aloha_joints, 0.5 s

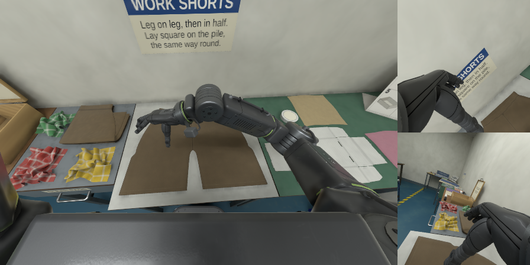R joints 57 19 -62 121 70 -57 23, 337 137 1046, -26 42 -87, 33 89 33, 81, tips 13 -10 103, 18 89 104, 3 90 105, -11 90 102, -24 88 86. L joints 151 -7 -141 44 146 -77 32, 566 2 1385, 0 0 -100, -100 0 0, 81, tips 13 10 103, 18 -89 104, 3 -90 105, -11 -90 102, -24 -88 86. Torso joints 731. Base. Head 0 56. Camera 125 0 1389, 56 0 -83, 0 -100 0
[2.629, -0.121, -2.459, 0.760, 2.552, -1.346, 0.561, 1.00, 0.013, 0.010, 0.103, 0.018, -0.089, 0.104, 0.003, -0.090, 0.105, -0.011, -0.090, 0.102, -0.024, -0.088, 0.086, 0.990, 0.339, -1.091, 2.115, 1.230, -0.994, 0.397, 1.00, 0.013, -0.010, 0.103, 0.018, 0.089, 0.104, 0.003, 0.090, 0.105, -0.011, 0.090, 0.102, -0.024, 0.088, 0.086, 0.731, 0.000, 0.000, 0.000, -0.003, 0.978]

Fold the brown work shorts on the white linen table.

[2.628, -0.121, -2.459, 0.761, 2.552, -1.346, 0.561, 1.00, 0.013, 0.010, 0.103, 0.018, -0.089, 0.104, 0.003, -0.090, 0.105, -0.011, -0.090, 0.102, -0.024, -0.088, 0.086, 1.357, 0.171, -1.541, 2.053, 1.210, -0.956, 0.358, 1.00, 0.013, -0.010, 0.103, 0.018, 0.089, 0.104, 0.003, 0.090, 0.105, -0.011, 0.090, 0.102, -0.024, 0.088, 0.086, 0.732, 0.000, 0.000, 0.000, -0.005, 0.978]
